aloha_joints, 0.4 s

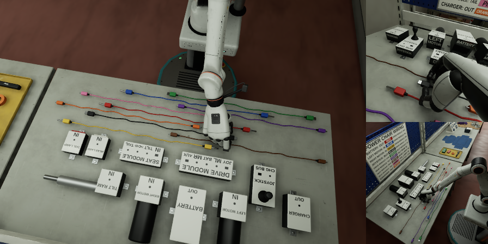R joints -10 24 122 117 18 -104, 630 203 856, 1 42 -91, 100 0 1, 13, tips 24 42 155, 24 91 157, 9 61 105, -14 57 94, -30 56 85. Torso joints 504. Base. Camera 968 47 1790, -37 -6 -93, -18 98 1
[-0.169, 0.417, 2.133, 2.047, 0.320, -1.824, 0.09, 0.024, 0.042, 0.155, 0.024, 0.091, 0.157, 0.009, 0.061, 0.105, -0.014, 0.057, 0.094, -0.030, 0.056, 0.085, 0.504, 0.000, 0.000, 0.000]

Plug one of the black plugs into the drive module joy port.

[-0.169, 0.429, 2.133, 2.096, 0.330, -1.877, 0.09, 0.024, 0.042, 0.155, 0.024, 0.091, 0.157, 0.009, 0.061, 0.105, -0.014, 0.057, 0.094, -0.030, 0.056, 0.085, 0.504, 0.000, 0.000, 0.000]
